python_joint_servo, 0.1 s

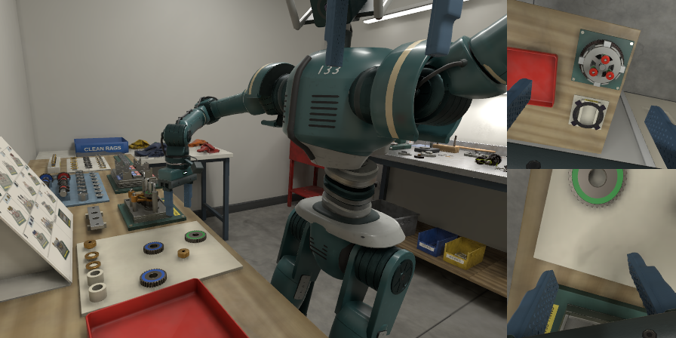R joints 53 74 -75 128 69 -81 112, 323 -293 69, 0 -1 -100, 84 54 0, 68. L joints 5 126 29 117 -43 98 -141, 289 300 433, 0 0 -100, 0 100 0, 110. Torso joints 476. Base. Camera 564 515 379, -50 -83 -23, -86 51 3
right.servo_j([0.928, 1.288, -1.305, 2.236, 1.209, -1.406, 1.958])
right.gripper.move(0.068)
left.servo_j([0.084, 2.193, 0.505, 2.048, -0.742, 1.718, -2.459])
left.gripper.move(0.110)
torso.move(0.476)
base.move(0.000, 0.000, 0.000)

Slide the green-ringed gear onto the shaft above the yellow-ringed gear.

right.servo_j([0.893, 1.162, -1.330, 2.284, 1.115, -1.448, 2.111])
